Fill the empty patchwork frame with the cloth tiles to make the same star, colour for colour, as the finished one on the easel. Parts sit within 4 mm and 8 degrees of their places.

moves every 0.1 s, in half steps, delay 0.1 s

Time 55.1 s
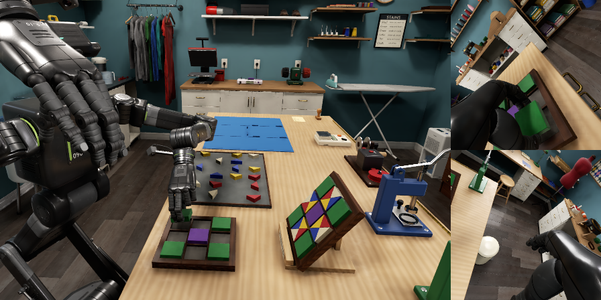C521 R456529335500600500591500458096t515488623i521606624m504606625r487607622l472604602e378533360 L470619433512598487507512599048t516486625i524422625m507422625r490457556l478458551e481587539

Lt500488498
hold
hold
L499496507
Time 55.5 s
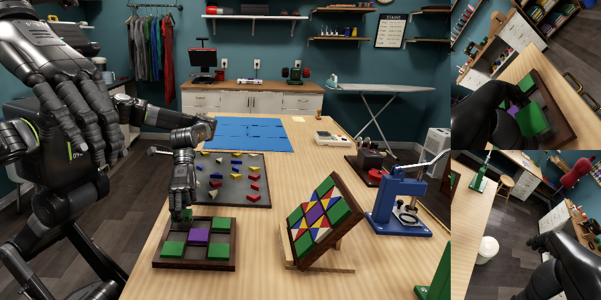C521 R456529335500600500591500458096t515488623i521606624m504606625r487607622l472604602e378533360 L471619433512598487507512599048t515486624i524422625m507422625r490457556l478458551e481587539

hold
hold
hold
hold
L498510501500498500500
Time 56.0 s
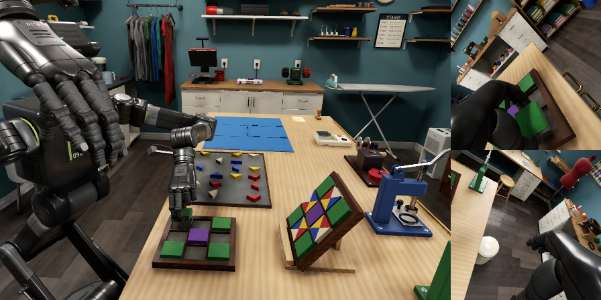C521 R456529335500600500591500458096t515488623i521606624m504606625r487607622l472604602e378533360 L471619433512598487507513599048t515486624i524422625m507422625r490457556l478458551e480587540

L497520497500496500500
L497524497
L498516501498498501500
L499508503
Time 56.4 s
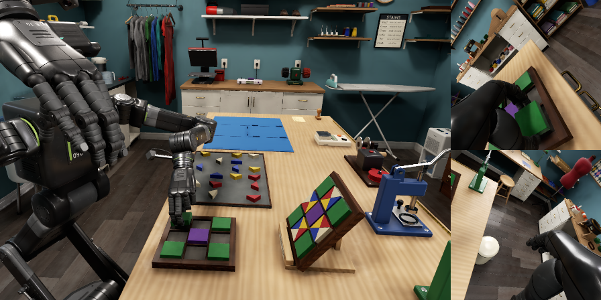C521 R456529335500600500591500458096t515488623i521606624m504606625r487607622l472604602e378533360 L470622433512598487505512599048t515486624i524422625m507422625r490457556l478458551e480589539

L500504504
L498502505
L494500507
L493498508
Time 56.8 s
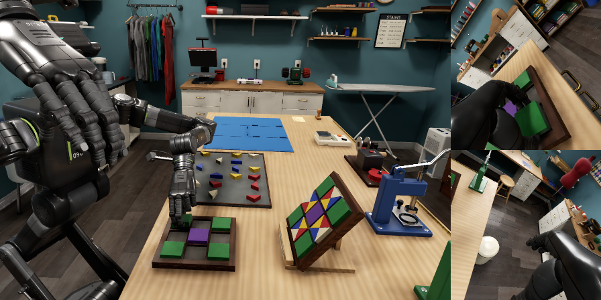C521 R456529335500600500591500458096t515488623i521606624m504606625r487607622l472604602e378533360 L470624433512598486505513599048t515486624i524422625m507422625r490457556l478458551e480590540

L494498507503500501500
L499500503508500507500
L502504499515500513500
L505506496519500518500
